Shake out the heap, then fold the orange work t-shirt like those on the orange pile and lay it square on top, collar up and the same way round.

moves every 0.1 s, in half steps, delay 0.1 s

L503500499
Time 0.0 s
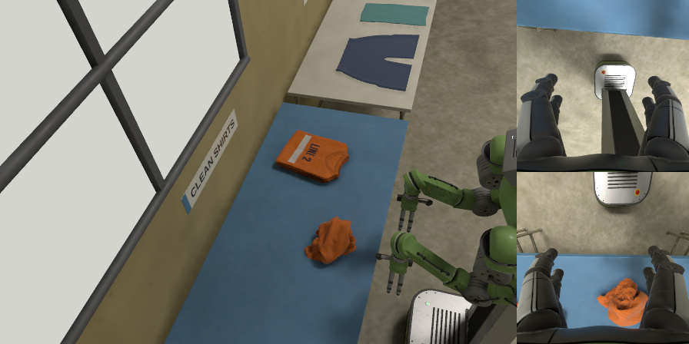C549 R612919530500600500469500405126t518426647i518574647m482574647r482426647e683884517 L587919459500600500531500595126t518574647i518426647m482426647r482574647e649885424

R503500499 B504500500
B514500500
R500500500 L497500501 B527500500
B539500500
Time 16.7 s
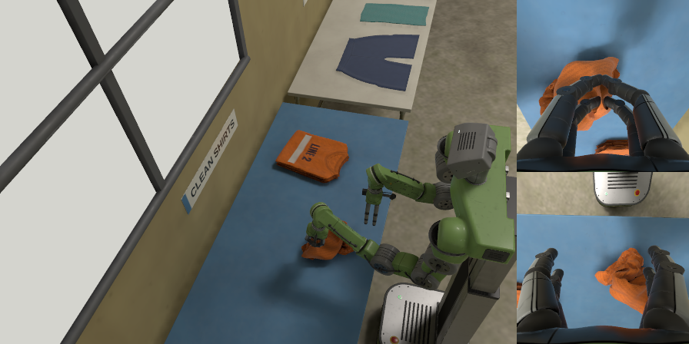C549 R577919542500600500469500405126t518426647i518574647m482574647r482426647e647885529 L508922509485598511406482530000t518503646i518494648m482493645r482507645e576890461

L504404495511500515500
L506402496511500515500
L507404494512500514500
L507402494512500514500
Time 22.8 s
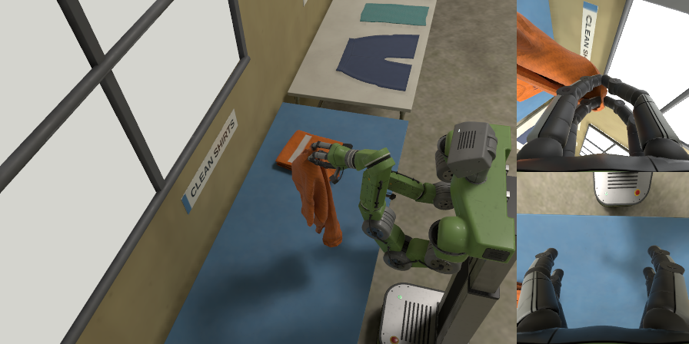C549 R576919542500600500469500405126t518426647i518574647m482574647r482426647e647885529 L511765499427538557451413496000t518503646i518494648m482493645r482507646e563817461

L505416498508500508500
L505446498505500504500e503460497
hold
hold
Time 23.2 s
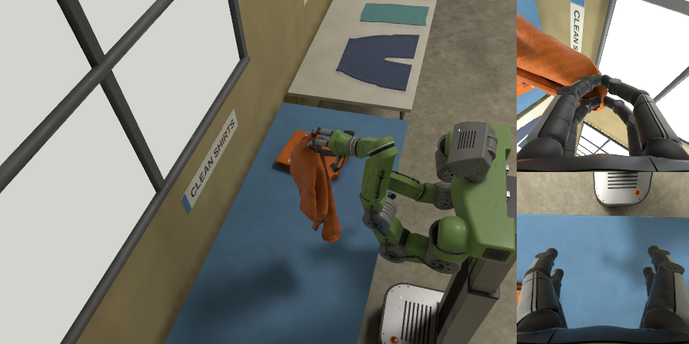C549 R576919542500600500469500405126t518426647i518574647m482574647r482426647e647884529 L512753499426535558453412493000t518503646i518494648m482493645r482507646e563808461

hold
hold
hold
L505498498
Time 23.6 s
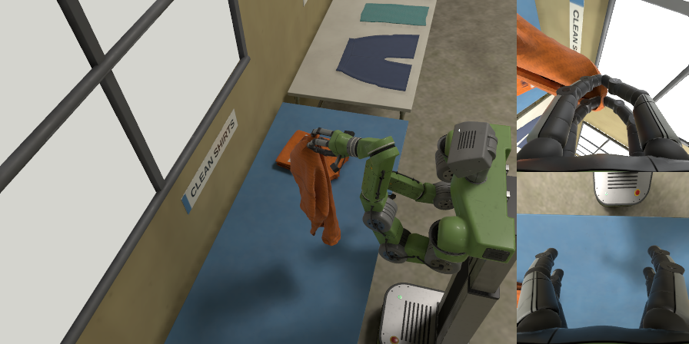C549 R576919542500600500469500405126t518426647i518574647m482574647r482426647e647884529 L512754499426534558454412493000t518503646i518494648m482493645r482507646e563809461

hold
hold
L505498498
hold
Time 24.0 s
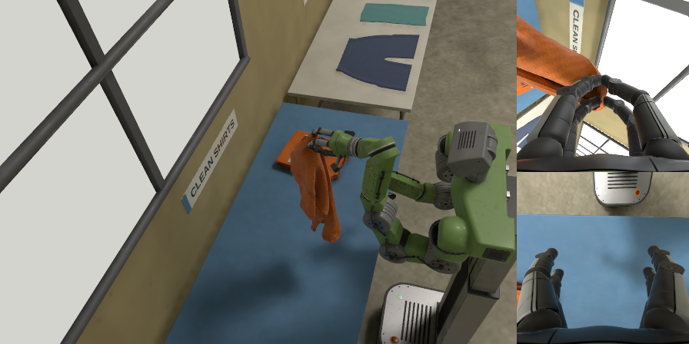C549 R576919542500600500469500405126t518426647i518574647m482574647r482426647e647884529 L512753499426534558454412493000t518503646i518494648m482493645r482507646e563809461

hold
L503560499
L503622499
L501642498
